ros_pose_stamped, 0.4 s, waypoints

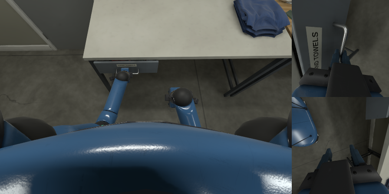R 341 -140 851, 34 0 -94, 94 0 34, 59. L 590 134 700, 61 0 -80, -80 -1 -61, 12. Base. Head 0 69. Camera 85 0 1525, 36 0 -93, 0 -100 0
right_pose: {position: {x: 0.3411, y: -0.1402, z: 0.8509}, orientation: {x: 0.697, y: 0.696, z: 0.123, w: 0.123}}
right_gripper: {position: 0.0593}
left_pose: {position: {x: 0.5896, y: 0.1337, z: 0.7000}, orientation: {x: -0.675, y: 0.665, z: -0.228, w: 0.224}}
left_gripper: {position: 0.0118}
base: {forward: 0.0000, left: 0.0000, turn_left: 0.000}
head: {pan: -0.002, tilt: 1.201}

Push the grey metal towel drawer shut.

right_pose: {position: {x: 0.3412, y: -0.1395, z: 0.8510}, orientation: {x: 0.698, y: 0.695, z: 0.123, w: 0.121}}
right_gripper: {position: 0.0587}
left_pose: {position: {x: 0.5993, y: 0.1337, z: 0.6997}, orientation: {x: -0.671, y: 0.670, z: -0.224, w: 0.223}}
left_gripper: {position: 0.0000}
base: {forward: 0.0000, left: -0.0001, turn_left: 0.000}
